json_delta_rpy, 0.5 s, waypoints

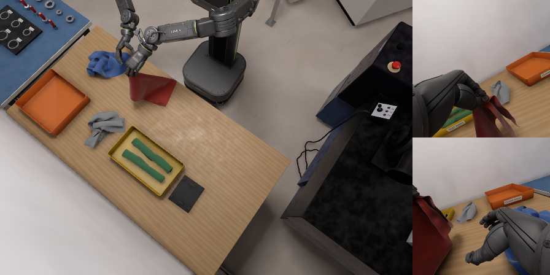R 582 -176 946, 42 73 -53, 87 -50 0, 65, tips 13 1 104, 18 78 105, 3 78 105, -11 79 102, -22 76 91. L 666 -58 1060, 33 -26 -91, -94 0 -34, 0, tips 5 -40 102, 18 -38 104, 4 -52 104, -10 -47 102, -23 -42 92. Base. Camera 998 574 2095, -24 -16 -96, -55 84 0

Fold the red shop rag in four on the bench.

{"right": {"position": {"x": 20.3, "y": 24.0, "z": 1.2}, "rotation": {"roll": 0.1, "pitch": 0.1, "yaw": -4.5}, "thumb": {"thumb_x": 0.1, "thumb_y": 0.4, "thumb_z": -0.1}, "index": {"index_x": 0.0, "index_y": -0.1, "index_z": 0.0}, "middle": {"middle_x": 0.0, "middle_y": -0.6, "middle_z": 0.0}, "ring": {"ring_x": 0.0, "ring_y": -0.6, "ring_z": 0.0}, "little": {"little_x": -0.4, "little_y": 3.3, "little_z": -1.4}}, "left": {"position": {"x": 0.0, "y": -0.1, "z": -0.1}, "thumb": {"thumb_x": 12.7, "thumb_y": -32.4, "thumb_z": -21.6}, "index": {"index_x": -2.7, "index_y": 18.5, "index_z": -11.0}, "middle": {"middle_x": -0.2, "middle_y": 9.3, "middle_z": -4.6}, "ring": {"ring_x": 0.1, "ring_y": 3.8, "ring_z": -1.6}, "little": {"little_x": -0.1, "little_y": -0.6, "little_z": 0.0}}, "base": {"forward": 0.1, "left": 0.1, "turn_left": 0.0}}
